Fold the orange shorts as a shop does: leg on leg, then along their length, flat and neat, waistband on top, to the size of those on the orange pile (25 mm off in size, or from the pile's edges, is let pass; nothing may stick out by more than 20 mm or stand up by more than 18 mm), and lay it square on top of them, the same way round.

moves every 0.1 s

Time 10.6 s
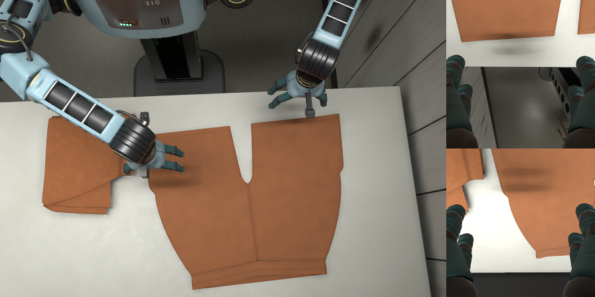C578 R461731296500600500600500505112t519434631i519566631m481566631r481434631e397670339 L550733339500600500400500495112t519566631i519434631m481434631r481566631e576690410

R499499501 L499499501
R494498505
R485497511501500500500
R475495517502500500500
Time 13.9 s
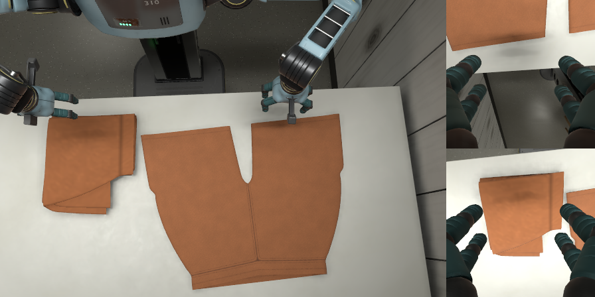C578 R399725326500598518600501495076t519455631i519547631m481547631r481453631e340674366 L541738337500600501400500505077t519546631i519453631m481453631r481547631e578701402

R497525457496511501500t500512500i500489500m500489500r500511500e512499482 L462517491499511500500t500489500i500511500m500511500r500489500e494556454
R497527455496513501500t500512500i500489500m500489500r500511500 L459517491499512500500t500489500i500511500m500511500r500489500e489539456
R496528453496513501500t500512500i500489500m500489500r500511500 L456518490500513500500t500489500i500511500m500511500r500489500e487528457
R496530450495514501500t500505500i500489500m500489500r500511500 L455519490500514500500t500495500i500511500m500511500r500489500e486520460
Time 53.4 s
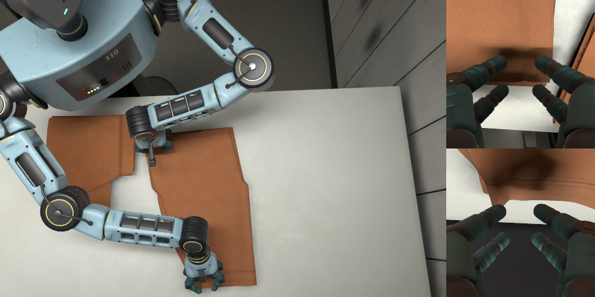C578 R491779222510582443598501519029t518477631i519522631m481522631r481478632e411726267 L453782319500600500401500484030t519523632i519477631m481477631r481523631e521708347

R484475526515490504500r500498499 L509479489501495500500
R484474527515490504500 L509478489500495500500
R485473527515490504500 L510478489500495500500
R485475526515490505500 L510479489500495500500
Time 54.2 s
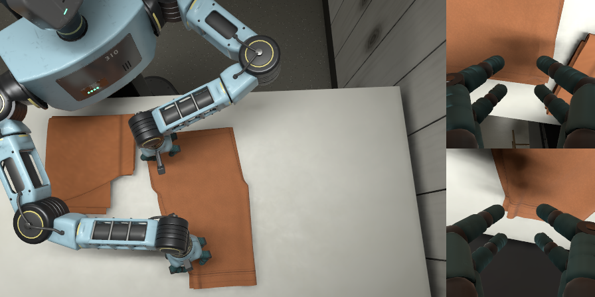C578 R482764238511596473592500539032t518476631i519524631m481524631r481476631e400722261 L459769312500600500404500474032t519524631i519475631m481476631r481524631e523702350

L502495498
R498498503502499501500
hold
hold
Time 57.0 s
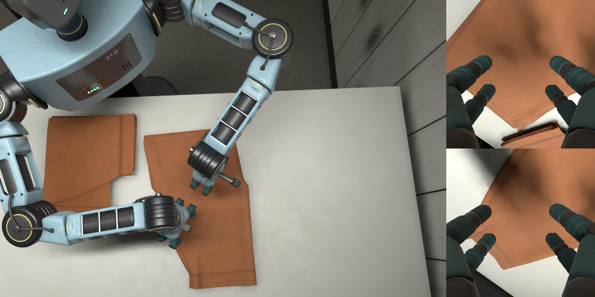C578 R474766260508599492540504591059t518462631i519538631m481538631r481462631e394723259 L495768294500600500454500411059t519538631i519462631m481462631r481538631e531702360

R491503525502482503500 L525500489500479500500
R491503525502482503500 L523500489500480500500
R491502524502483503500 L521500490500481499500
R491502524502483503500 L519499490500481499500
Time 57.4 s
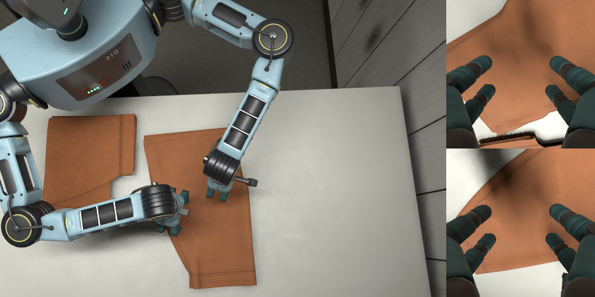C578 R471767268506600495520503598059t518462631i519538631m481538631r481462631e393724259 L503768290499600501476500403059t519538631i519462631m481462631r481538631e531702360

R491503523502484503500 L518499492499482499500
R491503523502485503500 L516500493499483500500
R492503521502487503500 L513500494499485500500
R493502520502488503500 L511500495500486500500
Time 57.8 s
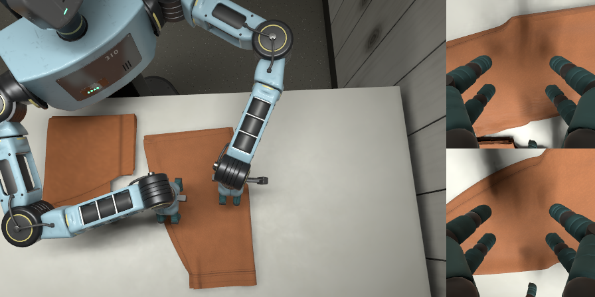C578 R468768275503600498505502600059t518462631i519538631m481538631r481462631e393725259 L508769287500600500494500400059t519538631i519462631m481462631r481538631e530703360

R494502518501489502500 L508499496500487499500
R494501515501490502500 L506499497500489499500
R496501510 L503499499500493499500
hold
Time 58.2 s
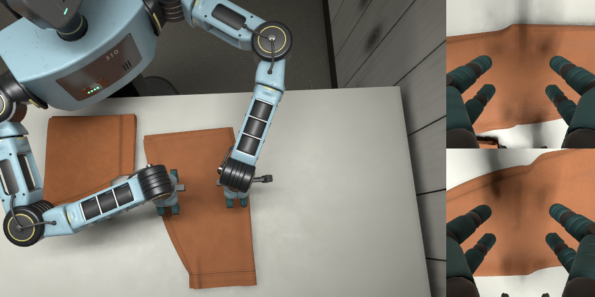C578 R466769281501600499491501600059t518462631i519538631m481538631r481462631e393725260 L512768286500600500509500400059t519538631i519462631m481462631r481538631e530703359

hold
R499499501
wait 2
R499508500500499500500 L499508500
R499517500 L499517500
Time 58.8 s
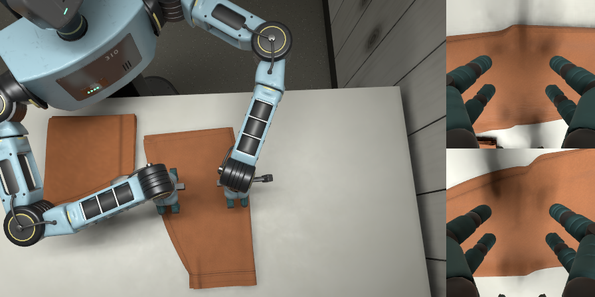C578 R466769281500600500490500600059t518462631i519538631m481538631r481462631e393725260 L512769286500600500510500401059t519538631i519462631m481462631r481538631e530703359

R499528500 L499528500
R499533500 L499533501
R499536501 L500536501499500500500
R499536501 L499537501
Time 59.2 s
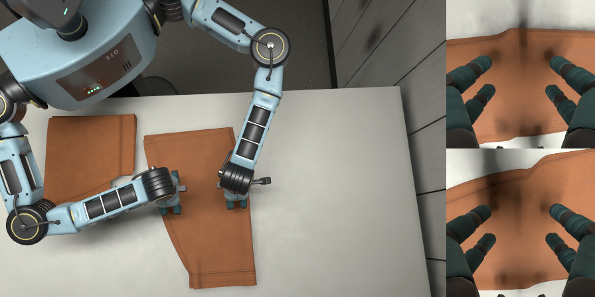C578 R466778281500600500490500599059t518462631i519538631m481538631r481462631e392729261 L512778285500600501510501401059t519538631i519462631m481462631r481538631e529708358

R499533501 L499534501
R499528501 L499529501
R499519501 L499518501
hold
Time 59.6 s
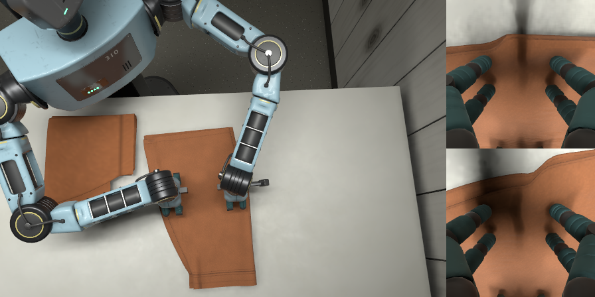C578 R466789281500600500490500599059t518462631i519538631m481538631r481462631e392733262 L512789285500600500510500400059t519538631i519462631m481462631r481538631e529713357

R499503501500500500500
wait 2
L500500500
R499500500 L500501500
R499501500 L499502501
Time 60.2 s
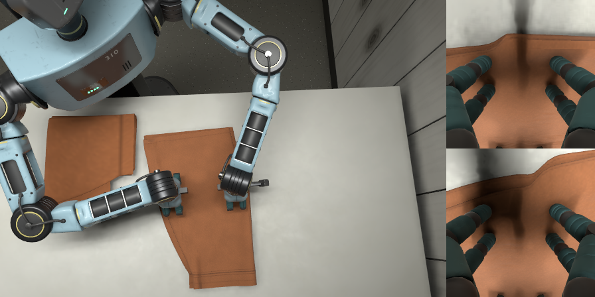C578 R466790281500600500490500599059t518462631i519538631m481538631r481462631e392733262 L512790285500600500510500401059t519538631i519462631m481462631r481538631e528713357

R499503500 L499502501
R499503501 L499502501
R499503501 L499502501
R500503501 L499503501
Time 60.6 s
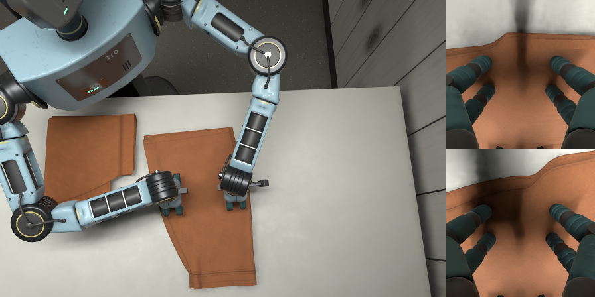C578 R466791281500600500490500599059t518462631i519538631m481538631r481462631e392734262 L512791285500600500510500401059t519538631i519462631m481462631r481538631e528713357

R500503501 L499503501
R500503501 L500503501
R499503501
hold
Rm500501500
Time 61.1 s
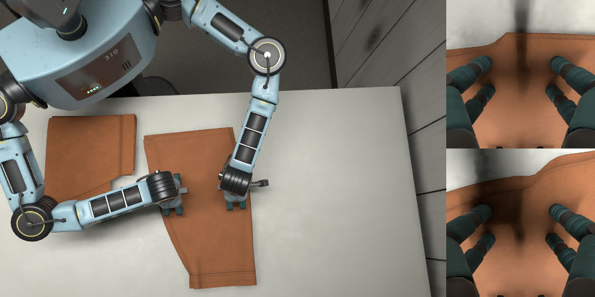C578 R466792281500600500490500599060t518462631i519538631m481537631r481462631e392734262 L512792285500600500510500401059t519538631i519462631m481462631r481538631e528714357

Li500499500
Ri500502499
Lt500501500
Rt501500500m500502500
Ri500502500 Lm500500499
Rt500505500i500495501m500495500r500505500 Lt500495500i500505500m500505500r500495500
hold
Rt500505500 L499502501t500495500i500505500m500505500
Rt500505500i500495500m500495500r500505500 Lt500495500i500505500m500505500r500495500
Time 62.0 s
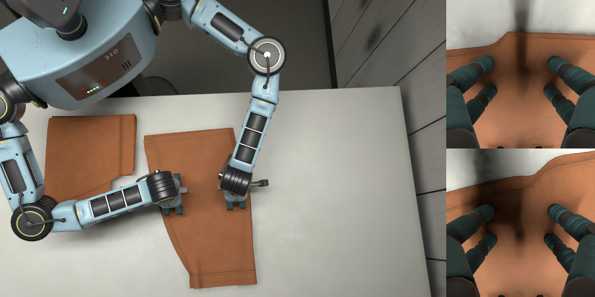C578 R466792281500600500489500599054t519465631i519535631m481535631r481464631e392734262 L512792286500600500510500401053t519535631i519465631m481464631r481535631e528714357

Rt500505500i500495500m500495500r500505500 Lt500495500i500505500m500505500r500495500
Rt500505500i500495500m500495500r500505500 Lt500495500i500505500m500505500r500495500
Rt500505500i500495500m500495500r500505500 Lt500495500i500505500m500505500r500495500
Rt500505500i500495500m500495500r500505500 Lt500495500i500505500m500505500r500495500
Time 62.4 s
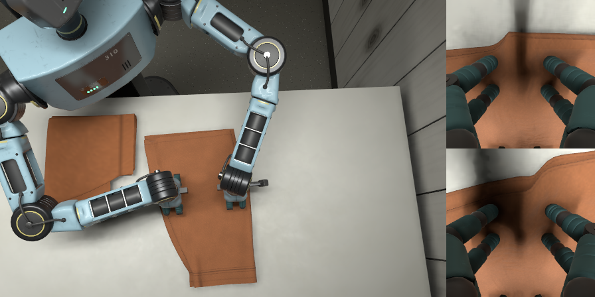C578 R466792281500600500489500599047t519470631i519533631m481532631r481467631e392734262 L512792286500600499510499400045t519531631i519469631m481467631r481532631e528714357

Rt500505500i500495500m500495500r500505500 Lt500495500i500505500m500505500r500495500
Rt500505500i500501500m500501500r500500501 Lt500495500i500505500m500499500r500495500
Rt500505500i500501500m500501500r500499500 Lt500495500i500505500m500499500r500494500
Rt500505500 Lt500495500i500505500r500494500
Rt500505500 Lt500494500i500506500r500494500
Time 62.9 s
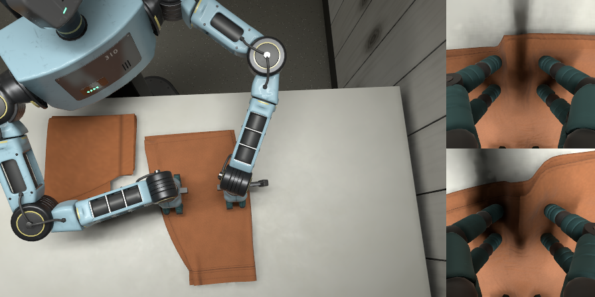C578 R466792281500600500489500599041t519475631i519532631m481532631r481470631e392734262 L512792285500600499510499401036t519526631i519473631m481468631r481527632e528714357

Rt500505500 L500502501t500494500r500494500
Rt500506500 Lt500494499i500506499r500494499
Rt500506500 Lt500494499i500507499r500494499
Rt500506499 Lt500494499r500494499
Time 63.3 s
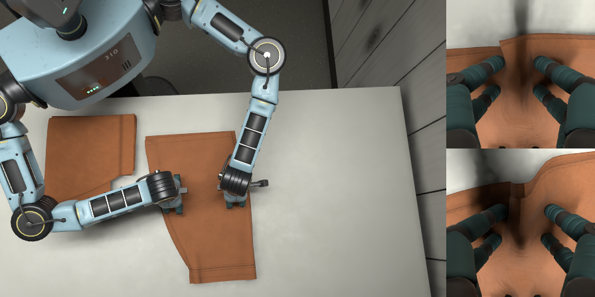C578 R466792281500600500489500599037t519479632i519532631m481532631r481470631e392734262 L512792285500600499510499401027t519520631i519476631m481468631r481522631e528714357

Rt500507499 Lt500495500
Lt500495500i500506500r500495500
Rt500506500 Lt500496500r500495500
Rt500505500 Lt500495500i500506500r500495500
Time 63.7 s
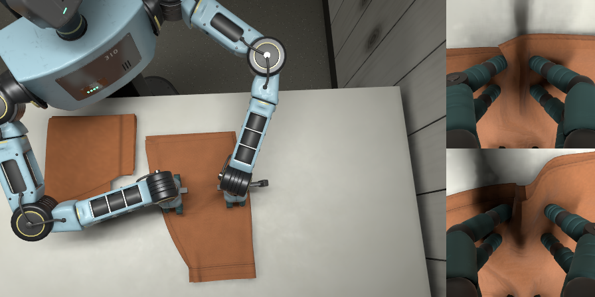C578 R466792281500600500489500599032t518484631i519532631m481532631r481470631e392734262 L512792285500600499510499401020t519516631i519479632m481468631r481518631e528714357

Rt500506500 Lt500495500i500507499r500494500
R499502500t500506498i500491499m500491499r500508499 Lt500495500i500507499r500494500
Rt500515493i500476494m500476494r500524494 Lt500494500i500503499r500494500
Rt500523487i500462485m500463485r500536485 Lt500493499i500502499r500493499
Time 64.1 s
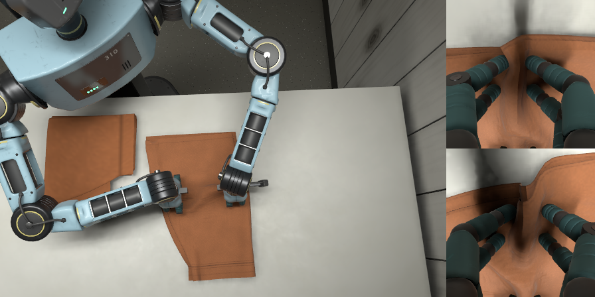C578 R466792281500600500489500599019t518491630i519526630m481525630r481477630e392734262 L512792285500600499510499401015t519512632i519481632m481468631r481514632e528714357

Rt500522487i500464483m500464483r500534483 Lt500493499r500493499
R500501501t500518490i500471486m500475487r500523488 Lt500499499r500494499
R500501501 Li500502499r500494499
R500502501 Lr500495500
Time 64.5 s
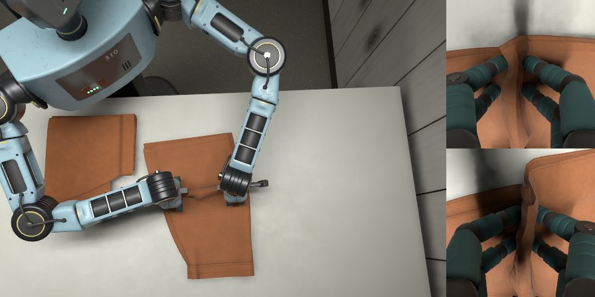C578 R466792281500600500489500599004t518496627i519517628m481513627r481491626e392734263 L512792285500600499510499401013t519509631i519480632m481469631r481509631e528714357

Rt500519490m500475487 Lr500495500
Ri500471485 Li500501500r500495500
Rr500521488 Lr500494499
Rt500520489i500470484m500474486 Lt500496498i500507498m500506499r500493496
Rr500522488 Lt500487494i500522492m500522495r500479488
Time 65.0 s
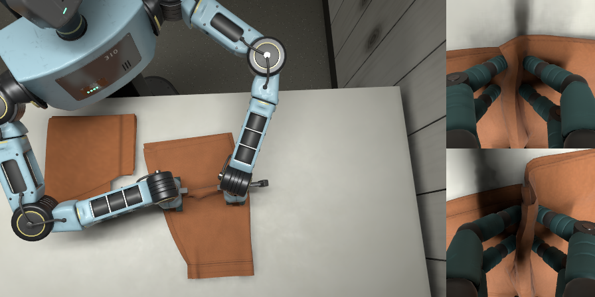C578 R466792281500600500489500599004t518497628i519517629m481513628r481491626e392734263 L512792285500600499510499401013t519509631i519480631m481469631r481505632e528714357

Lt500479488i500534482m500535487r500469478
Rr500522487 L500501501t500479487i500535479m500536484r500468475
Rt500520488 Li500534479r500471477
L500502501t500481489
Li500534480m500530486
hold
hold
hold
hold
hold
hold
L500503501
hold
L500502501
Rm500473485
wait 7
L500503501
hold
L500502501
hold
hold
hold
R499500501 L500500501500500500500
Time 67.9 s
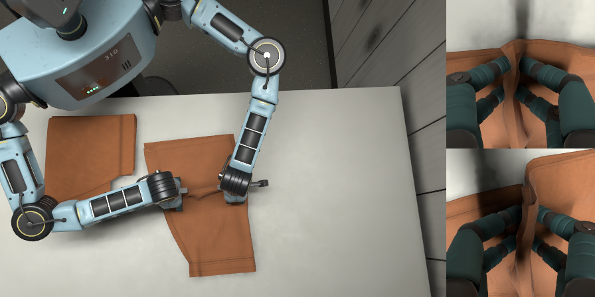C578 R466792281500600500489500599004t518497628i519517629m481513628r481492627e392734263 L512792285500600500510500401003t519504628i519485630m481479629r481499628e528714357

R499497501 L500498501
R499494501 L500495501
R499491501 L500492501
R499488501i500469483 L500488501
